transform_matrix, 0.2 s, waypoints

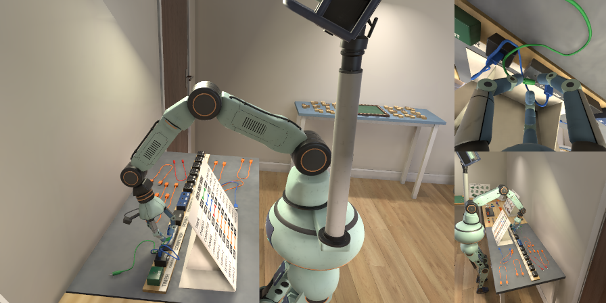R 464 62 72, -38 4 -92, 4 -100 -6, 29, tips 0 -22 146, 19 11 147, -20 11 146. Base. Camera 190 1021 843, 6 -91 -41, -100 -8 4
matrix: 0.923 0.040 -0.382 0.464 0.061 -0.997 0.042 0.062 -0.379 -0.062 -0.923 0.072; gripper: 0.029; thumb: 0.000 -0.022 0.146; index: 0.019 0.011 0.147; middle: -0.020 0.011 0.146
base: 0.000 0.000 0.000

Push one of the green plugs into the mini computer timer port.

matrix: 0.919 0.130 -0.373 0.463 0.133 -0.991 -0.018 0.062 -0.372 -0.033 -0.928 0.080; thumb: 0.000 -0.023 0.146; index: 0.020 0.011 0.147; middle: -0.021 0.012 0.146
